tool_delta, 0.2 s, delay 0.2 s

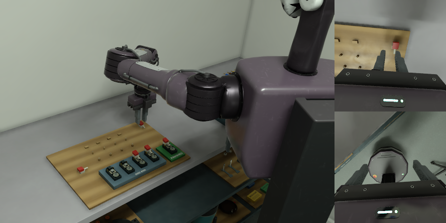R 366 847 1119, 0 100 0, 99 0 15, 110. L -38 832 1247, 0 100 -1, 76 0 65, 23. Base. Camera 888, 4 53 85, 100 -8 0

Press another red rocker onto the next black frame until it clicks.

R500500499 L516512504500501500500 B500500500
